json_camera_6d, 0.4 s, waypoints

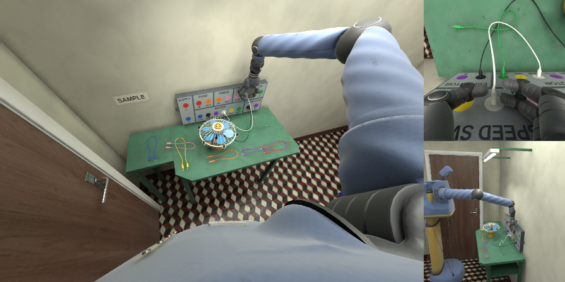R 264 -326 1060, -2 53 85, -98 16 -12, 21, tips 0 -23 159, 15 21 160, -15 21 160. Base. Head -12 53. Camera 851, 0 -60 -80
{"arm": {"position": [0.264, -0.326, 1.060], "rotation": [0.202, 0.835, -0.512, -0.979, 0.162, -0.122], "gripper": 0.021, "thumb": [0.000, -0.023, 0.159], "index": [0.015, 0.021, 0.160], "middle": [-0.015, 0.021, 0.160]}, "base": [0.000, 0.000, 0.000], "head": [-0.218, 0.918]}

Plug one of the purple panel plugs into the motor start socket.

{"arm": {"position": [0.267, -0.321, 1.037], "rotation": [0.202, 0.833, -0.514, -0.979, 0.163, -0.120], "gripper": 0.021, "thumb": [0.000, -0.023, 0.159], "index": [0.015, 0.021, 0.160], "middle": [-0.015, 0.021, 0.160]}, "base": [0.000, 0.000, 0.000], "head": [-0.210, 0.914]}
